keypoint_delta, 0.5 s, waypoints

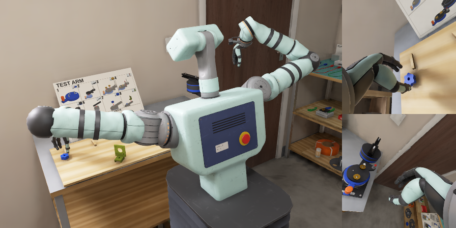R 293 369 1368, 0 100 0, -9 0 100, 32, tips 13 17 104, 20 61 105, 5 62 105. L -493 628 1095, 0 100 0, 83 0 -56, 45, tips 12 -11 105, 20 -69 106, 6 -69 105. Base. Camera 692, -2 41 91, 100 5 0

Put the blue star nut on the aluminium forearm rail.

R500500500501500496500500505t500500500m500501500 L499535500498500502505502496t500500500i500500500
